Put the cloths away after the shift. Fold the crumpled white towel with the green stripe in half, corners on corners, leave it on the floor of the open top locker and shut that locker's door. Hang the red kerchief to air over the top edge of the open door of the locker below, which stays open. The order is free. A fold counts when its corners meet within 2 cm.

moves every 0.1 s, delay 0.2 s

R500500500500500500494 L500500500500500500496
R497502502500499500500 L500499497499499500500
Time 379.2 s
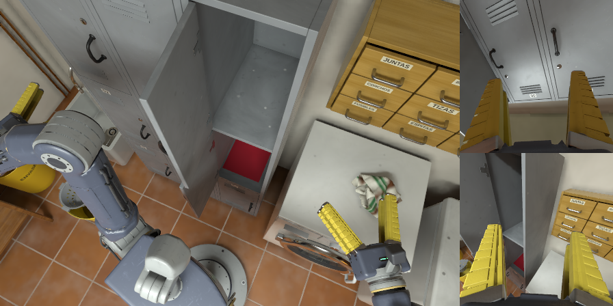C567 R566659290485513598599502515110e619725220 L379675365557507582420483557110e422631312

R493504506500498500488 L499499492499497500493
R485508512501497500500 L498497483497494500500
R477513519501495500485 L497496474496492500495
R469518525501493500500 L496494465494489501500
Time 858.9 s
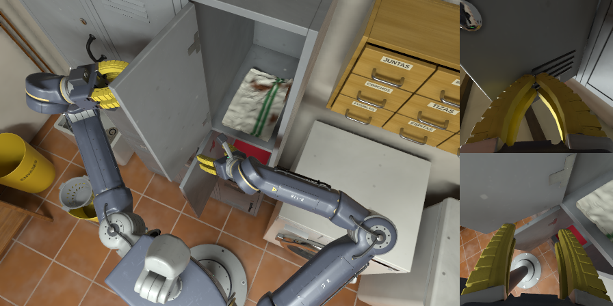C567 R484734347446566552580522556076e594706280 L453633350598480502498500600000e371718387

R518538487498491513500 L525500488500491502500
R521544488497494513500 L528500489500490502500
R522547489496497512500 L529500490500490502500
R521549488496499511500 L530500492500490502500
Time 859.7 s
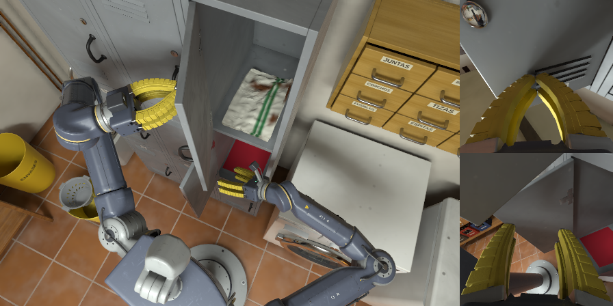C567 R498769336420544541560550563076e611757257 L477633342594486530470500595000e385693384

R504537496503507513500 L532500504499491501500
R499524502505507511500 L531500506499492502500
R496515505505506508500 L531500508499493502500
R497512504504505505500 L530501511499493502500
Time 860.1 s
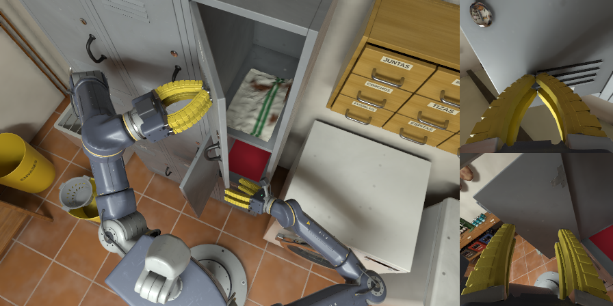C567 R500785334418527550555558559076e609778244 L491633343590488542458501591000e397683381

R499507503502504503500 L530501513499493502500
L528500513499493501500
R500500500 L525500515499494501500e525496500
L523501516499494501500
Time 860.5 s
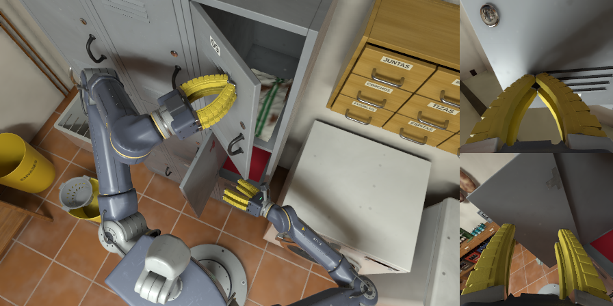C567 R499788335419521555555559559076e607785241 L503633348585491551449501586000e407678380

L521501516500495501500
L518500515500495501500
L515500514499496501500
L513500513499496501500
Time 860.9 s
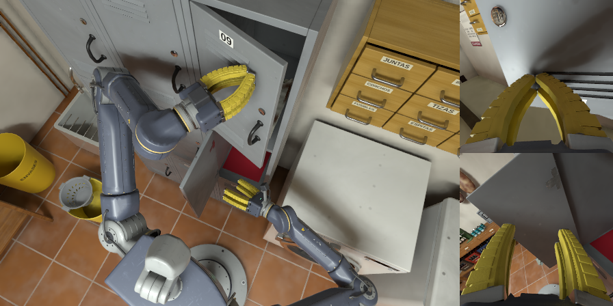C567 R499788335419521555556559559076e607785241 L512634354581493558442500582000e416678379

L510500512500497501500
L508500510500498500500
L506500508500498500500
L504500505
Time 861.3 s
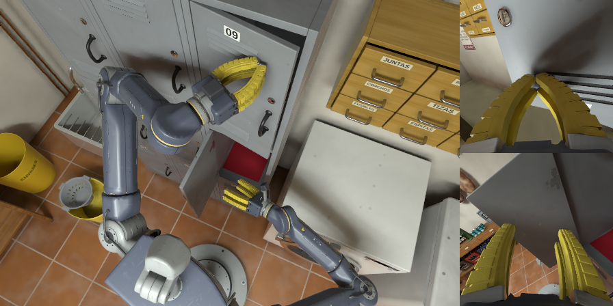C567 R500788335419521555556559559076e607785241 L517634359579495561439500579000e420678379

L502500502
hold
hold
hold
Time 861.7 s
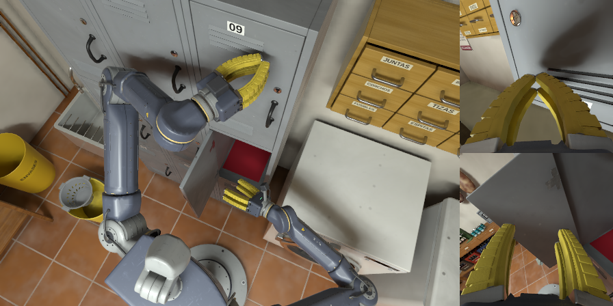C567 R499788335419521555556559559076e607785241 L518634361578495562438500578000e420678380

L495502497500501500500
L488505495500503499500
L477509491500507499500
L469513488501509499500
L461517486501511498500
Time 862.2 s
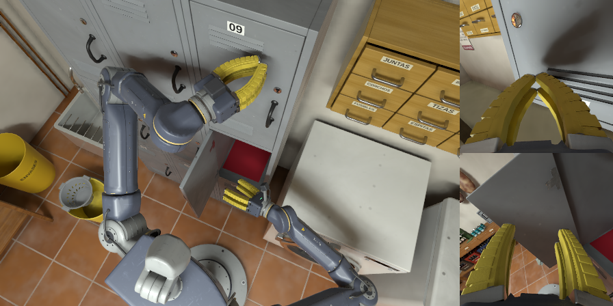C567 R500788335419521555556559559076e607785241 L515635359580494560440500580000e415680381

L457521485501513497500
L454524489501513497500e453540513
L454527492502512497500e451545510
L454529495502511497500e447549506
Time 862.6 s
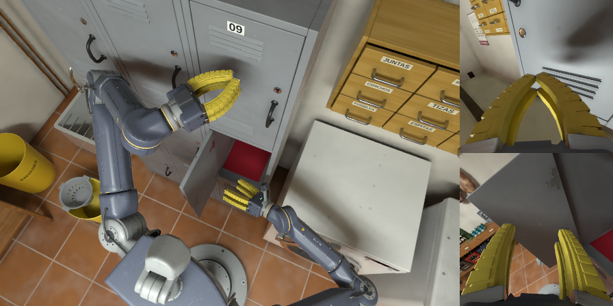C567 R500788335419521555556559559076e607785241 L498643354588490546454501589000e397693387

L455529497501511497500
L459526497501510498500
L466522498501508498500
L476516498501506498500
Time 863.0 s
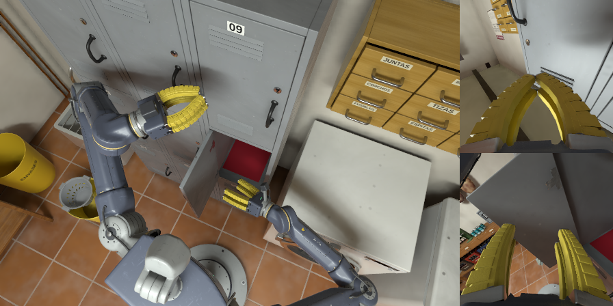C567 R499788335419521555556559558076e607785241 L479655352594485531468501595000e374714387

L484511499500504499500
L493505500500503500500
L498501500
hold
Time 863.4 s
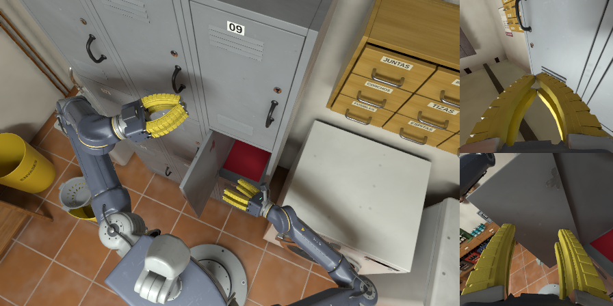C567 R500788335419521555556559559076e607785241 L469661351595482524476500597000e362724383

hold
hold
L500500501
L499498502499500499500
L498496503499500497500
